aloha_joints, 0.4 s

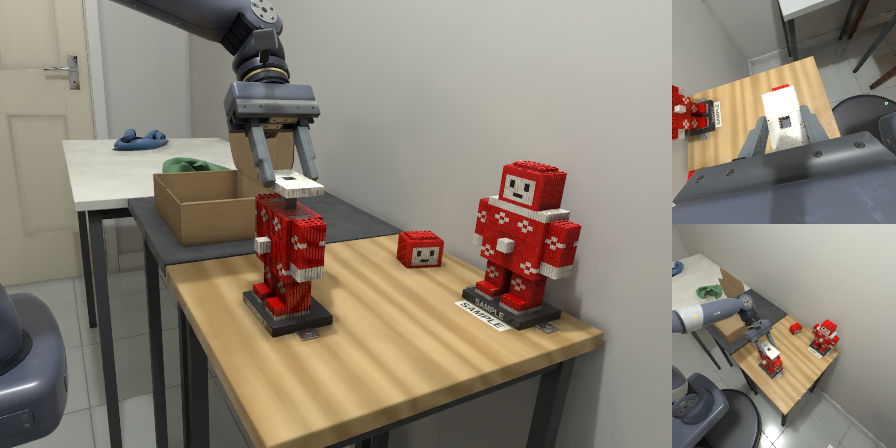R joints 2 16 91 -40 79 103, 430 -153 191, -5 -63 -78, -100 9 0, 47. Torso joints 355. Base. Camera 132 -676 321, 55 78 -30, 82 -56 6
[0.035, 0.271, 1.591, -0.698, 1.377, 1.797, 0.42, 0.355, 0.000, 0.000, 0.000]

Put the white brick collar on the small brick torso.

[0.037, 0.292, 1.621, -0.705, 1.336, 1.829, 0.33, 0.355, 0.000, 0.000, 0.000]
